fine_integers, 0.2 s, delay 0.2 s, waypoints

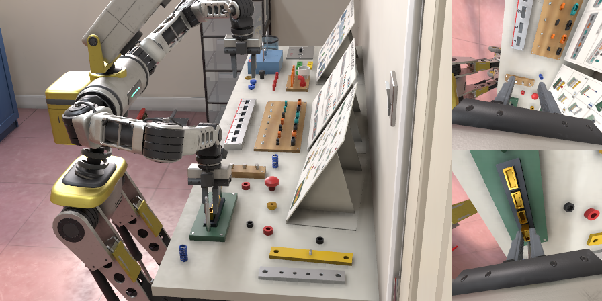R 341 -146 60, 1 -17 -98, 100 2 0, 14. L 372 291 288, 0 0 -100, 100 2 0, 47. Base. Camera 709 -1606 986, -19 87 -45, 98 19 -5
34138,-14562,5974,21089,21475,-1819,1408,37203,29097,28843,-22002,-22403,-25,4686,0,0,0

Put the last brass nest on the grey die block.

34079,-14498,4787,21114,21445,-1837,24,37239,29086,28902,-22004,-22401,-25,4686,15,0,0
